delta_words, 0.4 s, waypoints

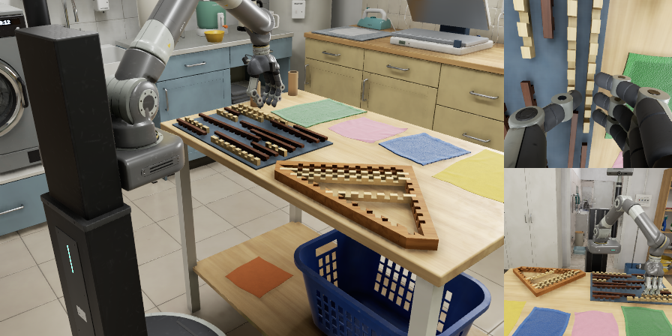R 36 533 1753, 6 100 4, 78 -7 62, 16, tips 0 -21 176, 30 18 178, 0 18 178, -30 18 178. Base. Camera 612, -1 42 91, 100 2 0

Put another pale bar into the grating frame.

R left 12 down 20 away 32 cw 2 open 1t500500500i500500501m500500500r500500500 B500500500
